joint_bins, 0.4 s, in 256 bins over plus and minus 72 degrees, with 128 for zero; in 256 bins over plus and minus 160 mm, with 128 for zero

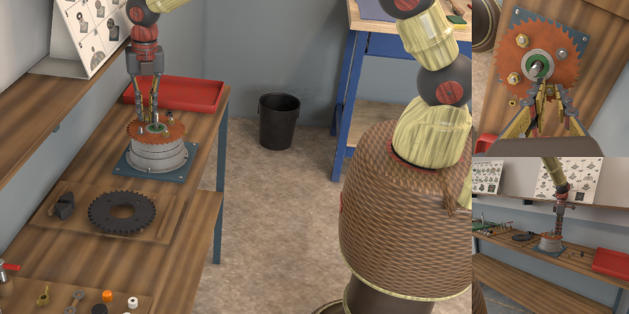R joints 6 36 24 65 2 56 -119, 724 -45 123, 1 0 -100, 93 37 1, 16. Torso joints 247. Base. Camera 373 1166 800, 7 -84 -54, -99 -12 6

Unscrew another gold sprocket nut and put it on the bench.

128 127 128 128 128 127 127 19 128 128 128 128
